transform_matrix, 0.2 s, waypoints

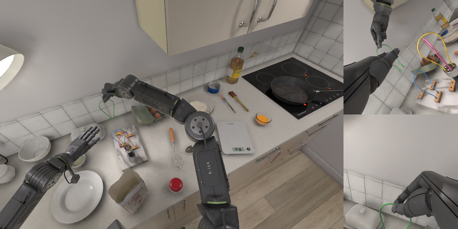R 710 -57 328, 18 57 -81, 98 -6 18, 0, tips 13 33 105, 14 44 106, 5 37 60, -8 34 53, -18 33 49. L 559 62 222, 34 -33 -88, -62 62 -47, 25, tips 47 -87 62, 23 -121 81, 3 -129 86, -15 -122 82, -33 -101 75. Base. Camera 78 -89 836, 60 -28 -75, -46 -89 -4
right matrix: -0.052 0.983 0.179 0.710 0.823 -0.059 0.565 -0.057 0.566 0.176 -0.805 0.328; gripper: 0.000; thumb: 0.013 0.033 0.105; index: 0.014 0.044 0.106; middle: 0.005 0.037 0.060; ring: -0.008 0.034 0.053; little: -0.018 0.033 0.049
left matrix: -0.706 -0.624 0.335 0.559 -0.708 0.622 -0.335 0.062 0.000 -0.474 -0.881 0.222; gripper: 0.025; thumb: 0.047 -0.087 0.062; index: 0.023 -0.121 0.081; middle: 0.003 -0.129 0.086; ring: -0.015 -0.122 0.082; little: -0.033 -0.101 0.075
base: 0.000 0.000 0.000

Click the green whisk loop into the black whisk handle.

right matrix: -0.045 0.983 0.180 0.661 0.824 -0.066 0.562 -0.061 0.565 0.174 -0.807 0.369; thumb: 0.013 0.037 0.104; index: 0.014 0.044 0.105
left matrix: -0.706 -0.624 0.336 0.558 -0.708 0.622 -0.334 0.062 0.000 -0.474 -0.881 0.222; thumb: 0.046 -0.088 0.062; index: 0.023 -0.121 0.080; ring: -0.014 -0.121 0.082; little: -0.033 -0.102 0.072
